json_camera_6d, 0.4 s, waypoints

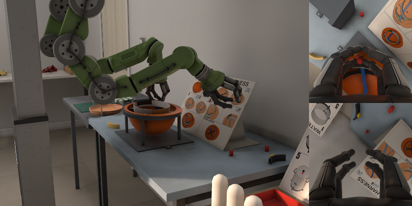R 298 -13 1229, 76 59 27, -59 46 66, 25, tips 18 -20 147, 18 20 147, -18 20 147, -18 -20 146. L 20 -17 1557, 10 91 40, 91 8 -40, 0, tips 19 11 145, 18 -4 145, -18 -15 146, -18 13 146. Base. Camera 1293, -2 -98 -22
{"right": {"position": [0.298, -0.013, 1.229], "rotation": [-0.260, 0.664, -0.701, -0.593, 0.463, 0.659], "gripper": 0.025, "thumb": [0.018, -0.020, 0.147], "index": [0.018, 0.020, 0.147], "middle": [-0.018, 0.020, 0.147], "ring": [-0.018, -0.020, 0.146]}, "left": {"position": [0.020, -0.017, 1.557], "rotation": [0.398, -0.405, 0.823, 0.912, 0.076, -0.404], "gripper": 0.000, "thumb": [0.019, 0.011, 0.145], "index": [0.018, -0.004, 0.145], "middle": [-0.018, -0.015, 0.146], "ring": [-0.018, 0.013, 0.146]}, "base": [0.000, 0.000, 0.000]}

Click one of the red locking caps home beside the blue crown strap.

{"right": {"position": [0.298, -0.013, 1.229], "rotation": [-0.260, 0.664, -0.701, -0.593, 0.463, 0.659], "gripper": 0.025, "thumb": [0.019, -0.020, 0.146], "index": [0.018, 0.021, 0.147], "middle": [-0.018, 0.021, 0.147], "ring": [-0.018, -0.021, 0.146]}, "left": {"position": [0.020, -0.017, 1.557], "rotation": [0.399, -0.405, 0.823, 0.912, 0.076, -0.404], "gripper": 0.002, "thumb": [0.019, 0.014, 0.146], "index": [0.018, -0.010, 0.145], "middle": [-0.018, -0.014, 0.145], "ring": [-0.018, 0.013, 0.145]}, "base": [0.000, 0.000, 0.000]}
